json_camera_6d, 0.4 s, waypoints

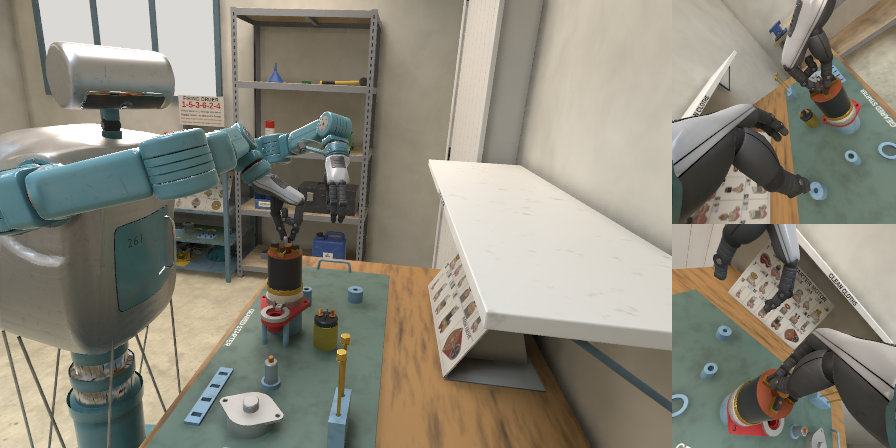R -106 23 934, -2 96 29, 98 7 -18, 0, tips 16 38 125, 16 56 126, 7 45 63. L -6 -29 1036, -4 96 29, -19 -30 94, 71, tips 16 -4 124, 24 -90 125, 7 -90 125. Base. Camera 1327, 4 -95 -30
{"right": {"position": [-0.106, 0.023, 0.934], "rotation": [0.190, -0.284, 0.940, 0.982, 0.071, -0.177], "gripper": 0.000, "thumb": [0.016, 0.038, 0.125], "index": [0.016, 0.056, 0.126], "middle": [0.007, 0.045, 0.063]}, "left": {"position": [-0.006, -0.029, 1.036], "rotation": [-0.980, 0.021, -0.197, -0.194, -0.296, 0.935], "gripper": 0.071, "thumb": [0.016, -0.004, 0.124], "index": [0.024, -0.090, 0.125], "middle": [0.007, -0.090, 0.125]}, "base": [0.000, 0.000, 0.000]}

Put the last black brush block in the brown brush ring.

{"right": {"position": [-0.106, 0.027, 0.935], "rotation": [0.190, -0.284, 0.940, 0.982, 0.070, -0.178], "gripper": 0.000, "thumb": [0.017, 0.047, 0.122], "index": [0.017, 0.046, 0.123], "middle": [0.007, 0.045, 0.063]}, "left": {"position": [-0.006, -0.030, 1.036], "rotation": [-0.980, 0.021, -0.197, -0.194, -0.296, 0.935], "gripper": 0.071, "thumb": [0.015, -0.004, 0.124], "index": [0.023, -0.089, 0.125], "middle": [0.007, -0.091, 0.125]}, "base": [0.000, 0.000, 0.000]}
